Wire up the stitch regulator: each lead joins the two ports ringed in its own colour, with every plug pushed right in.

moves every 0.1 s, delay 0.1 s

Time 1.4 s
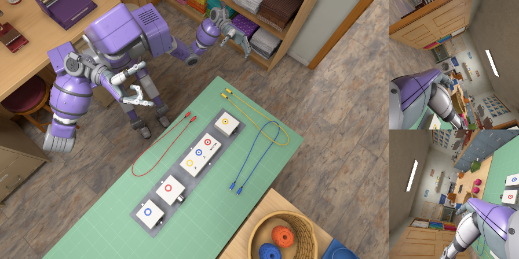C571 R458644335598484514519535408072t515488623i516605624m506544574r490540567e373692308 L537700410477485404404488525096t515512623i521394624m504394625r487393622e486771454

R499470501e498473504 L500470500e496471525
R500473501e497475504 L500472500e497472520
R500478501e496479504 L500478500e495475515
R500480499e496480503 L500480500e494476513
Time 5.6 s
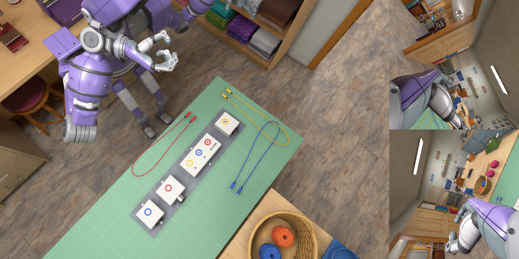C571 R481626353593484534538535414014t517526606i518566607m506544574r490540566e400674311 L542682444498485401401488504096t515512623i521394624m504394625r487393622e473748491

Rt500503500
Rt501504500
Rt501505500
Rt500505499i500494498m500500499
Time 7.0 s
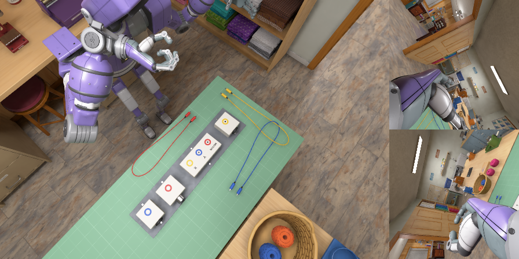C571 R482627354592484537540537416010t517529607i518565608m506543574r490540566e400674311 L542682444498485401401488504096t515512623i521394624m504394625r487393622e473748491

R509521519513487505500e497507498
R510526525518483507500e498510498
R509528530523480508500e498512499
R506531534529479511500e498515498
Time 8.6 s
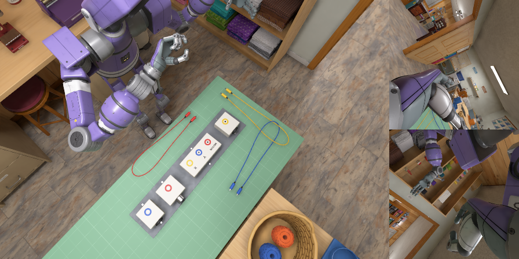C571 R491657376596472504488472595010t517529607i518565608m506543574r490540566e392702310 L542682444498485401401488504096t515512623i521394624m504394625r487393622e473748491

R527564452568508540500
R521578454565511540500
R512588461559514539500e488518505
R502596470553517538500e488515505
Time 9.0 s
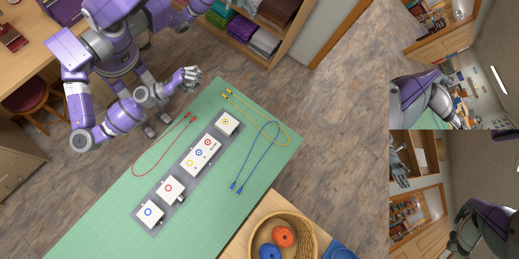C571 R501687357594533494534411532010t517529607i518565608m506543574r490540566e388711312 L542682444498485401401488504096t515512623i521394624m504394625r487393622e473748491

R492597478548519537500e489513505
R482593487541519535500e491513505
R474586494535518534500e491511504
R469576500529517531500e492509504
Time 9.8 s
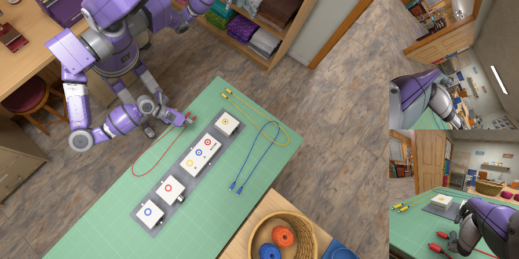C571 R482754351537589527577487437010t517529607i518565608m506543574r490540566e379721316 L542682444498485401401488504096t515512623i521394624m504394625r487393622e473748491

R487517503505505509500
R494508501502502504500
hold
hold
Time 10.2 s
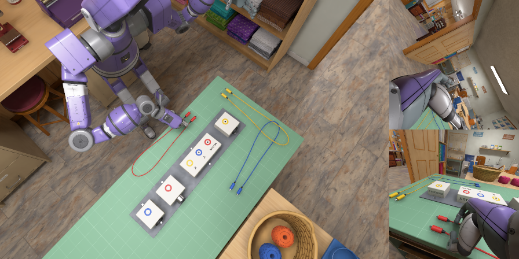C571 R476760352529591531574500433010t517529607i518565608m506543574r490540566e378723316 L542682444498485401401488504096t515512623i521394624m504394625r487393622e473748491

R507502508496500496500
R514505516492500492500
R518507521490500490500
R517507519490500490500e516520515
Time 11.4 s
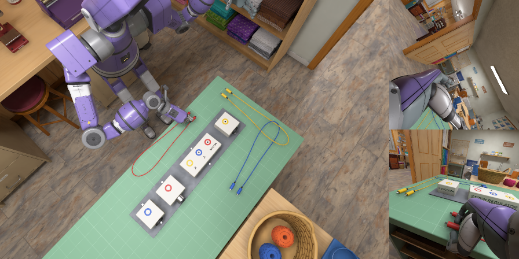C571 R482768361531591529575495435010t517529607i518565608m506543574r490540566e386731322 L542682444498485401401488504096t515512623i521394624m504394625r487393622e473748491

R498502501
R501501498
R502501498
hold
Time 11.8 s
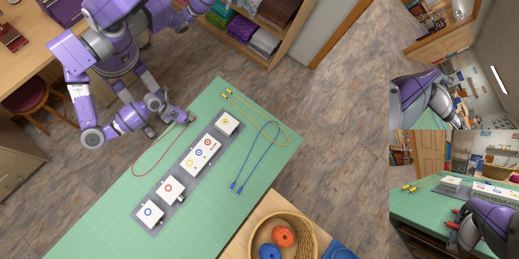C571 R482769362526591532578500437010t518529607i518565608m506543574r490540566e386729320 L542682444498485401401488504096t515512623i521394624m504394625r487393622e473748491

Rt500500499
hold
Rt500503500i500497500
Rt500505500i500495500
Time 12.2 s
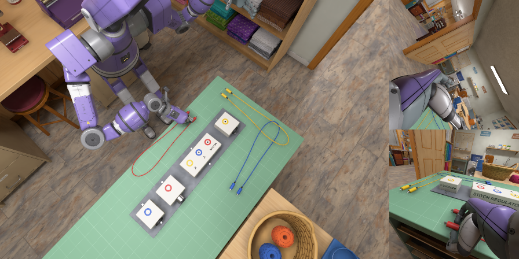C571 R482769362526591532578500437010t518529606i518565608m506543574r490540566e386729320 L542682444498485401401488504096t515512623i521394624m504394625r487393622e473748491

Ri500495500
Ri501495500
Ri501495500
Rt500498499i500498499
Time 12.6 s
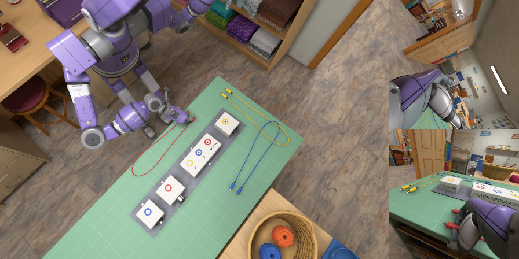C571 R482769362526591532578500437003t518534606i518560608m506543574r490540566e386729320 L542682444498485401401488504096t515512623i521394624m504394625r487393622e473748491

Rt500502498i500496497m500500497r500500498
Rt501506497i501494496r500500497
R500499500t501504498i501498498m500500497
R500491500t500504499i500497499m500500497r500500497
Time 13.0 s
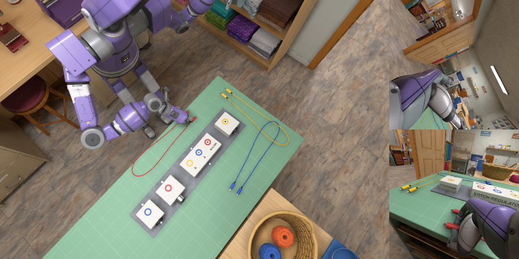C571 R482769362526591532578500437002t518534605i519558607m506544572r490540563e386729320 L542682444498485401401488504096t515512623i521394624m504394625r487393622e473748491

R500483499499499500500t500503499m500500497r500500497e504490494
R502477497494496501500m500500497e509484492
R504476496487492501500m500500497r500501497e514481492
R505475495484490501500
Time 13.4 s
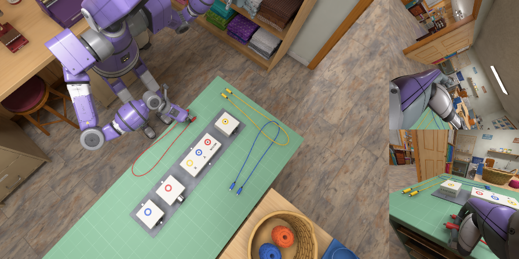C571 R482762361525593528580497440002t518534606i518558607m506544568r490540560e387726319 L542682444498485401401488504096t515512623i521394624m504394625r487393622e473748491

R505476494483489501500m500500497r500501498
R506475492483489501500
R507477491483489502500m500501498r500501498
R508477490483490502500
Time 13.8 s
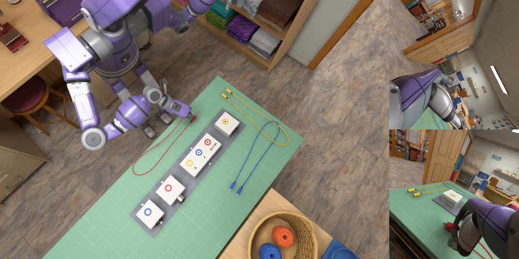C571 R484752357521597509588485456002t518534606i518558607m506544565r490542558e393718316 L542682444498485401401488504096t515512623i521394624m504394625r487393622e473748491

R509478489483490501500
R509481487483490501500
R510482485483489501500e507477494
R511484484483489501500e507477495
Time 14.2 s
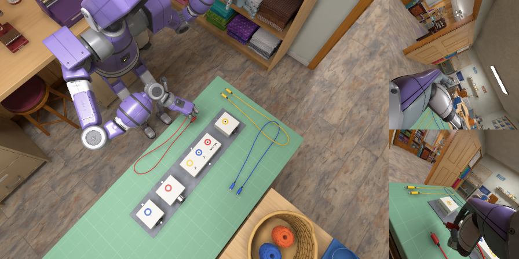C571 R488744351519597487594478474003t518534606i518558607m506545565r490542556e398709314 L542682444498485401401488504096t515512623i521394624m504394625r487393622e473748491

R512485483483489501500
R513488482483490501500
R513491481483490501500
R513494480483490501500
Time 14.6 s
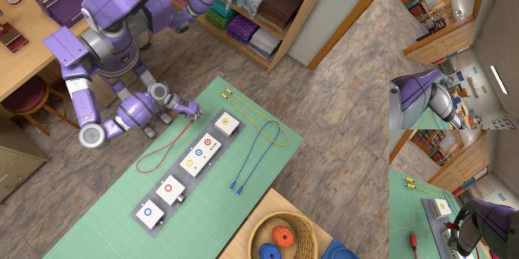C571 R493738343522592467597475494003t518534606i518558607m506545565r490542556e401701312 L542682444498485401401488504096t515512623i521394624m504394625r487393622e473748491

R513495481483489501500t501503498i501496498m500500499
R514497480483489501500t501503499i501496499
R515498479483489501500e502489499
R514500480483490501500e502490499
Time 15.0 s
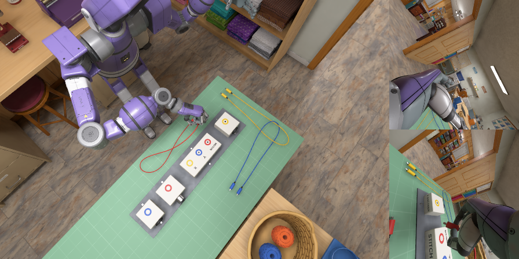C571 R499736334527582449596478515003t518534606i519558608m506545564r490542556e401697311 L542682444498485401401488504096t515512623i521394624m504394625r487393622e473748491

R514501480483490501500r500501500
R513505480483489501500t500504498i500496498
R513508481483489501500
R511512483483490501500t500505497i501495497
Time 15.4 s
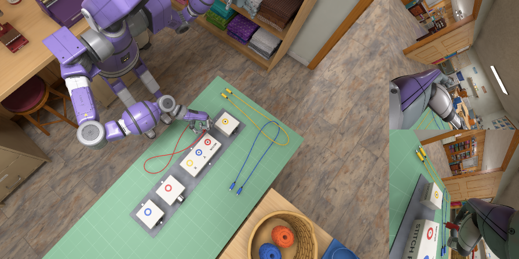C571 R505736326535568435593485534003t518534606i518558608m506544564r490543556e402694311 L542682444498485401401488504096t515512623i521394624m504394625r487393622e473748491

R510516487483490501500t500503498i501497498
R506521491483489501500
R503523496484490501500
R501516498490494501500
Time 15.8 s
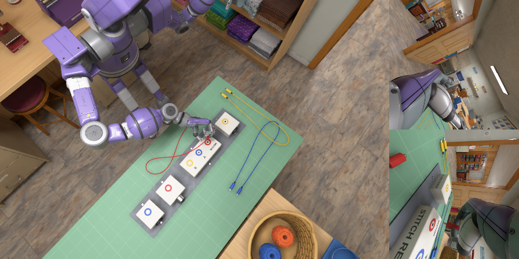C571 R509743320544551426587497550003t518534606i519558608m506544564r490543556e403697312 L542682444498485401401488504096t515512623i521394624m504394625r487393622e474748491

hold
hold
hold
R500503497497500498500
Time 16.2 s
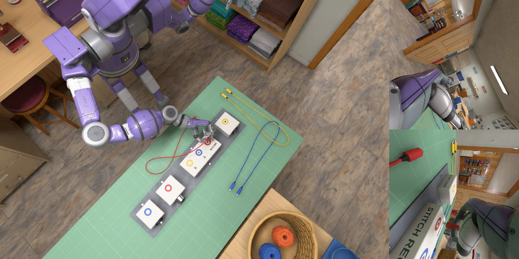C571 R510745320546547425585501553003t518534606i519558608m506544564r490543556e403699312 L542682444498485401401488504096t515512623i521394624m504394625r487393622e474748491

R501505496494499497500
R500506497495499498500e500505502
R500504499
R500504500
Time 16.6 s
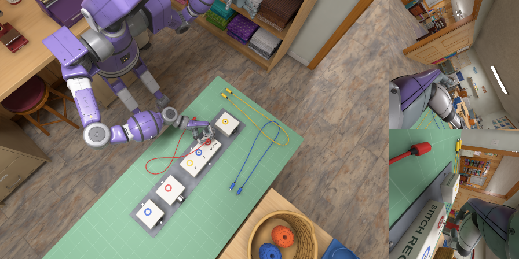C571 R510747319548541423584501554003t518534606i519558608m506544564r490543556e402701313 L542682444498485401401488504096t515512623i521394624m504394625r487393622e473748491

R500505500
R500502500
R500503500
R500503500
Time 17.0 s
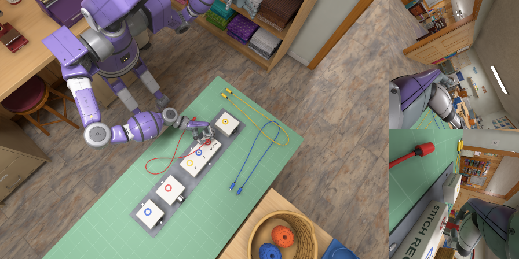C571 R510748319548541423584501554003t518534606i519558608m506544564r490543556e402702313 L542682444498485401401488504096t515512623i521394624m504394625r487393622e473748491

R500503500
hold
R500502500
Rt500503499i500495498
Rt501504498i501494497
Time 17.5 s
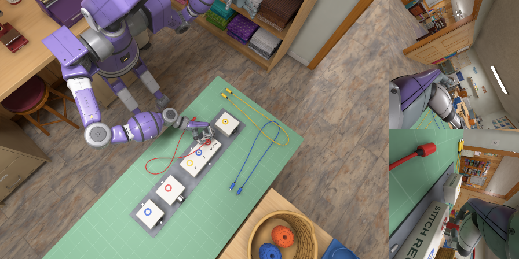C571 R510749319548541423584501554002t518534605i519558608m506544564r490543556e402703313 L542682444498485401401488504096t515512623i521394624m504394625r487393622e473748491

Rt501507497i501492496
R500503500502500496500t502514493i503486492m500500501r500499501
R500506499504500492500t503521488i505480487
R499508499506500491500t503521487m500501500r500500499
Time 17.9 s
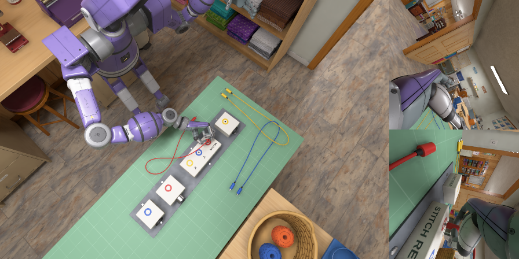C571 R510750319550541424584497554001t517534605i519557607m506544564r490543557e402704313 L542682444498485401401488504096t515512623i521394624m504394625r487393622e473748491

R499509499506500491500t504523486i505480486
R500511500504500494500m500500499
R500513500502500497500m500500499
R501512500501500499500
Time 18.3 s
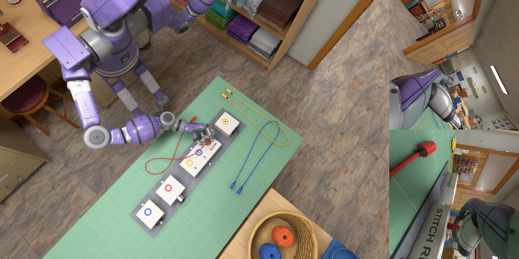C571 R510751319554541426584485553001t515535605i519557607m506545564r490543556e398711314 L542682444498485401401488504096t515512623i521394624m504394625r487393622e473748491

R500513500
hold
hold
hold
R501507499500500503500t506517490i504482489m500500499
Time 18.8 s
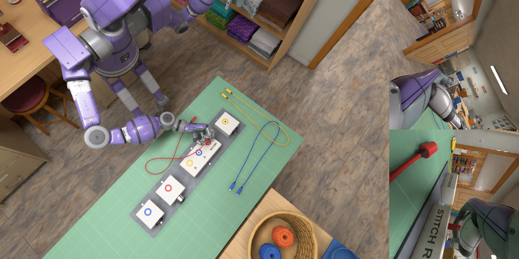C571 R510752319555540426583484553001t514536605i519557607m506545563r490543556e397713315 L542682444498485401401488504096t515512623i521394624m504394625r487393622e473748491

R501502500499500505500t506513493i503486492r500501499
R501501500498500507500t505509496i502490495
R501500500497500508500t504506497i501493497e510482496
R501499500497500509500t503504498i501495498
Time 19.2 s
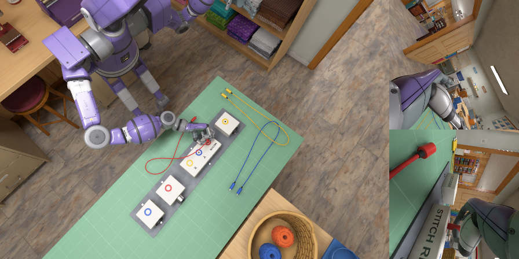C571 R510751319552542426584489553001t515535605i519557607m506545562r490544555e399710314 L542682444498485401401488504096t515512623i521394624m504394625r487393622e473748491

R501498499498500508500t502503499i501496499r500499501
R500498499499500505500t501502499m500500501
Rt500502499i501497499m500499503r500499503
Ri500497499m500499504r500499503
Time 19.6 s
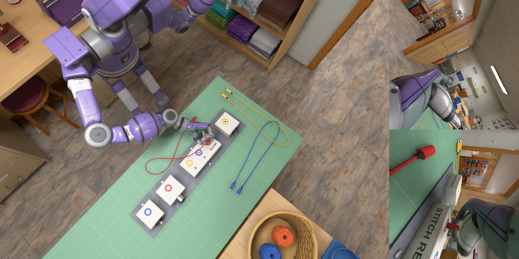C571 R510751319548545425585499553003t517534606i519558608m506545562r490543555e402703313 L542682444498485401401488504096t515512623i521394624m504394625r487393622e474748491

Rt500502499m500499504r500499504
Rt500501499i500498499r500499502 L500501498501500499500
Ri500499500m500500499r500500499 L502505491506501495500
R499500500t500499500i501500500 L504508483512502490500
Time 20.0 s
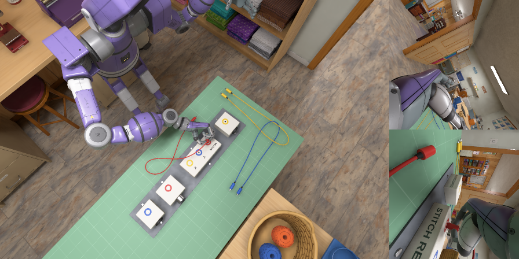C571 R510751319548545425585500553003t517533607i518558608m506544567r490542559e402703313 L542682444498486401401488504096t515512623i521394624m504394625r487393622e474748491

R499500500501500500500i501501500m500501497r500501498 L505510478515502487500
R499500501503500501500t500498500i500502500 L505510477516502486500
R497499505506499503500t500497500i500503499m500500499 L504510478515502486500
R494497510509499506500t500496500i499505499m500499502r500499501 L504510478515502486500
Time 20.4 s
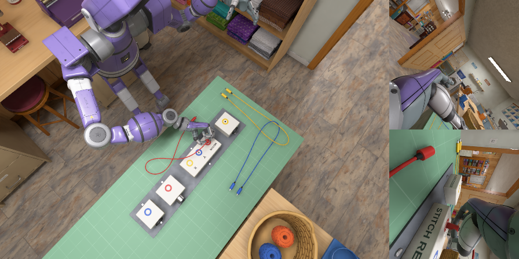C571 R509751319547547425585499553005t517532607i519560608m506545564r490543557e402703313 L544687436494505400400503506096t515512623i521394624m504394625r487393622e477746492

R488490520513500508500t500498500m500499505r500498504 L504510478516501487500
R484483527515501509500i499503500m500499507r500498506 L504510478516501487500
R487478520516505505500m500500506r500499506e498475497 L504510478515502487500
R494476509516509501500m500500505r500499505 L504510478515502486500
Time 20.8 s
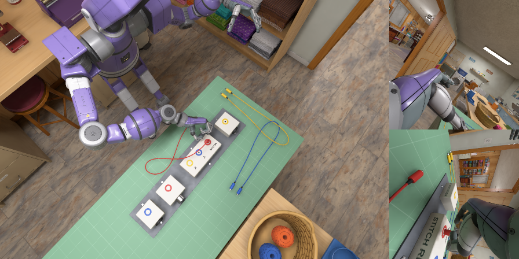C571 R505748327542563434585499553010t517529607i518565607m506543568r490541561e401695311 L546692427495529404403520511096t515512623i521394624m504394625r487393622e481742494

R498476503516512499500m500500504 L505510478515502487500
R498478503516513499500 L504510477515502487500
R497476503517513499500 L504510477516502486500
R496478504516513499500 L504510478515501487500
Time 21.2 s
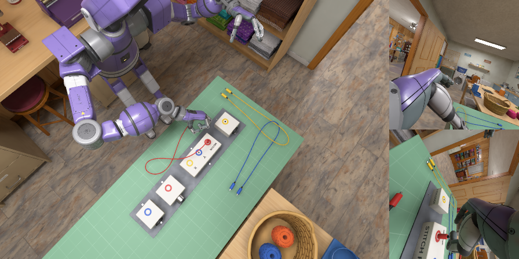C571 R502738330533577445592488538010t517529607i518565607m506543574r490540566e401689310 L548697417499550413409535521096t515512623i521394624m504394625r487393622e485738495

R494478505516513499500 L504510478515501487500
R491481507516513498500 L504510477516502486500
R487488509516513498500e493497498 L504509477516502486500
R484498512516513499500 L504509477515502486500
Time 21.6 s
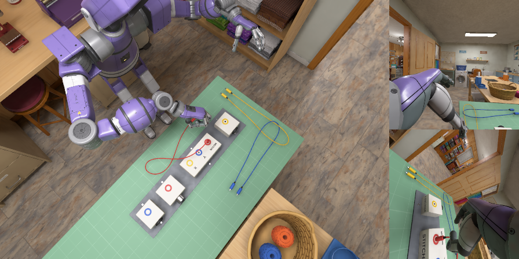C571 R500730333525588459597480517010t517529607i518565607m506543574r490540566e399687310 L550702409509567426417546532096t515512623i521394624m504394625r487393622e491731497

R485507512515512499500 L504510478515502487500
R486514511516512499500 L504510477515502487500
R487517508516513499500 L503510477515502487500
R488519507515513498500 L503510477515502487500
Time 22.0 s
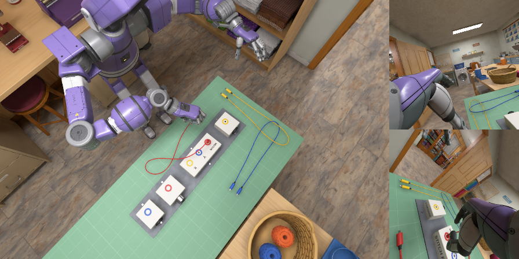C571 R493732338521595476597477494010t517529607i518565607m506543574r490540566e396690309 L552706400521579443428552546096t515512623i521394624m504394625r487393622e499722497

R489520507515513498500 L503510477515502486500e520479488
R489521507516512499500 L504509479514502487500
R490521506516512499500 L502506487509501492500
R491522506516512499500 L501502495
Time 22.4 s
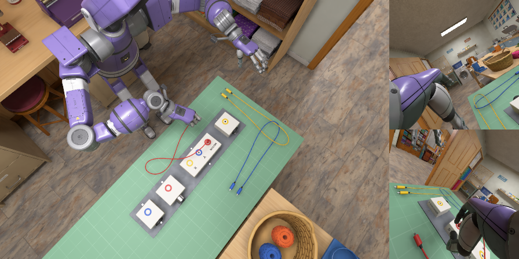C571 R488740342520598494594479472010t517529607i518565607m506543574r490540566e392698309 L554710391535585460439553559096t515512623i521394624m504394625r487393622e507713493

R492523506516513498500e491518503
R494523504516513498500
R495524503515513499500
R496525502516513499500
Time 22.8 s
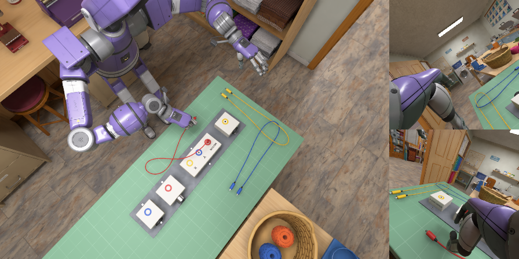C571 R485749345522597513586486451010t517529607i518565607m506543574r490540566e388706310 L555711390537585462441553561096t515512623i521394624m504394625r487393622e509713491

R498524501515512498500
R498523501515512498500
R499514500509507499500
R500506500504503500500
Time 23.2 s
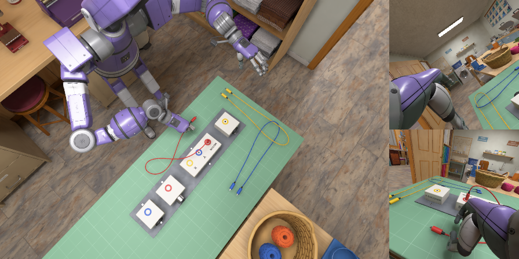C571 R484759346528592529576498435010t517529607i518565607m506543574r490540566e384715313 L555711390537585462441553561096t515512623i521394624m504394625r487393622e509713491

hold
hold
R514503515499500500500e520505504
R525507527e536511510
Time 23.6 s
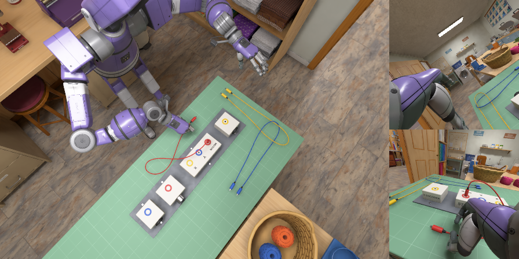C571 R484760346529590532574500433010t517529607i518565607m506543574r490540566e384716313 L555711390537585462441553561096t515512623i521394624m504394625r487393622e509713491

R521513524e529513511
R509517509e510511508
R500516500e500508504
R499512499e499505503
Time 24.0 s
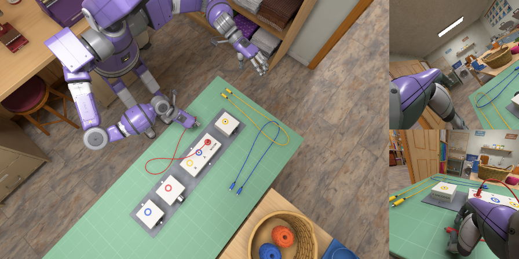C571 R491765354528591531574500433010t517529607i518565607m506543574r490540566e393720317 L555711390537585462441553561096t515512623i521394624m504394625r487393622e509713491

R500508500
R500505501 L500500500
hold
R500501500
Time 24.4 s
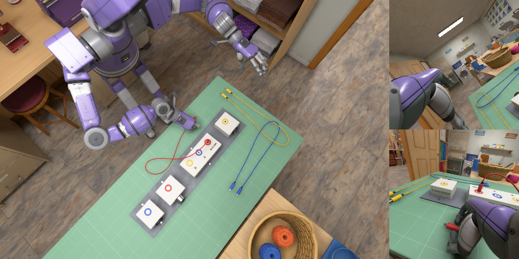C571 R491769354529591531574500433010t517529606i518565607m506543574r490540566e393722318 L555711390537585462441553561096t515512623i521394624m504394625r487393622e508713491

hold
hold
hold
Rt500505500i500495500
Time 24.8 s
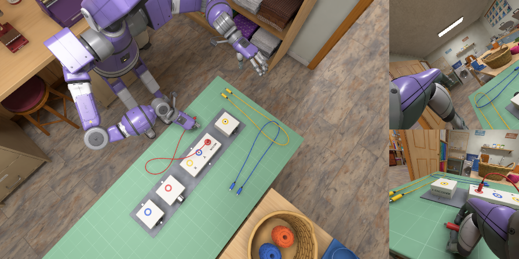C571 R491769354529591531574500433010t518530606i518565607m506543574r490540566e393722318 L554711390537585462441553561096t515512623i521394624m504394625r487393622e509713491

hold
hold
Ri501495500
Rt499498500i500499500
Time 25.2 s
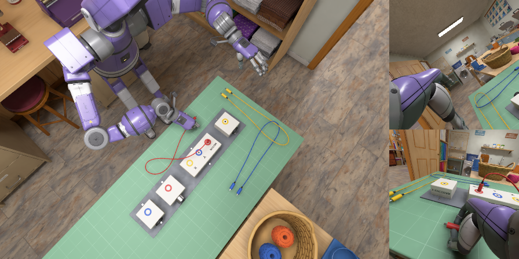C571 R491769354529591531574500433004t518533606i518561608m507543574r490540566e393722318 L554711390537585462441553561096t515512623i521394624m504394625r487393622e509713491

Rt500500499i501497499m500500499
Rt500504497i501495497m500500497r500500497
Rt501507496i501493496
R500496500t500504498i500496498m500500497r500500497
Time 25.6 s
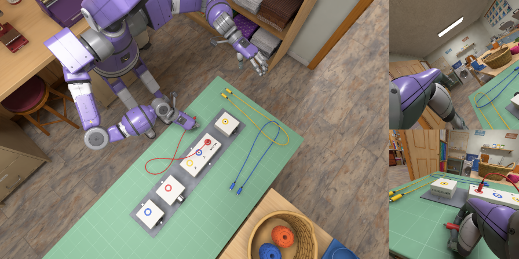C571 R491769354529591531574500433003t518533606i519559607m507543573r490540565e393722318 L554711390537585462441553561096t515512623i521394624m504394625r487393622e509713491

R500487500t500503500i500497499m500500497r500500497
R500475498497499501500m500500497
R499464496491495502500m500500497r500500497
R498455494485492503500m500500497r500501497e512468489
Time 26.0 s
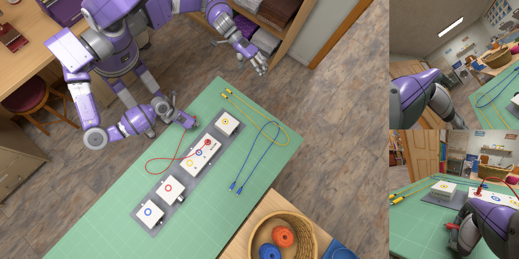C571 R491764353528591530574499433002t518534606i518559607m507543569r490540561e393720317 L554711390537585462441553561096t515512623i521394624m504394625r487393622e509713491

R498454493483491504500m500500497e513464489
R498454493483491504500t501504498i501496498m500500497r500501498e512464491
R497453492483490504500t501503498r500501498e509464493
R496456488484490504500t501504498m500501498r500501499e504464493
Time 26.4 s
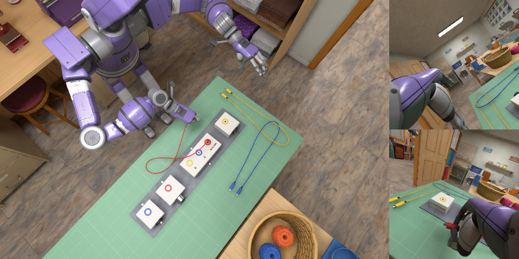C571 R490746350522597511582488444002t518534606i518559607m507543566r490541558e398706312 L554711390537585462441553561096t515512623i521394624m504394625r487393622e509713491

R494458482484491504500t500504499r500502499e497465493
R492465474484491504500e489470493
R490472467484491503500e480475493
R487483461483491504500
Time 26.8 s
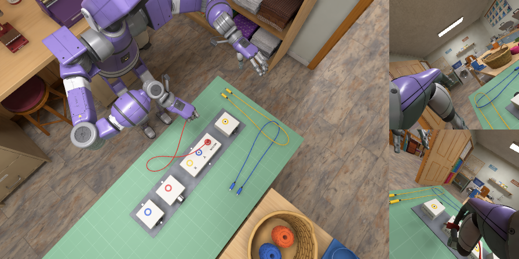C571 R487728342516598491589481459003t518534606i519558607m507544564r490543556e397692310 L555711390537585462441553561096t515512623i521394624m504394625r487393622e509713491

R486491458483491503500
R486499457484491503500
R486504457484491504500i501495498
R486506457483491504500t501505498i501494498
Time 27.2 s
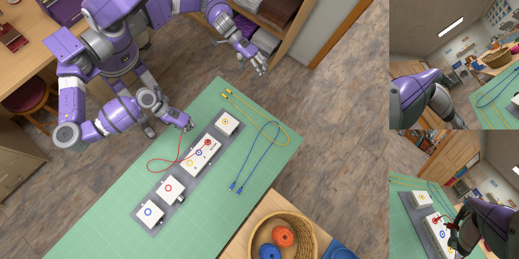C571 R482724324515594470595478476002t518534606i519559607m507544564r490543556e385687307 L554711390537585462441553561096t515512623i521394624m504394625r487393622e509713491

R486507457483491503500t501506497i501493497m500501499e471498500
R485508457484491503500t501507497
R485507456483491503500t501506497r500500499
R485507457483491504500t501507497
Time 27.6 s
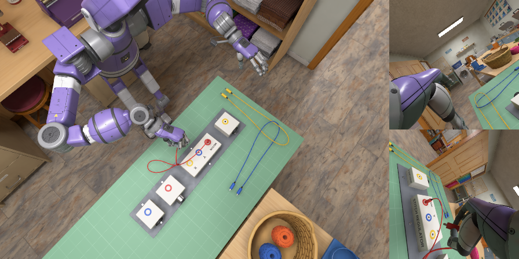C571 R476726305516585450598479494002t518534606i519558608m507545563r490543556e373687307 L554711390537585462441553561096t515512623i521394624m504394625r487393622e509713491

R485507457483491504500t501508496i501492496
R485509457483491504500t500507497i501493497
R486511458484491503500t501508496i502492496
R486515459484491503500t500507497i501493497
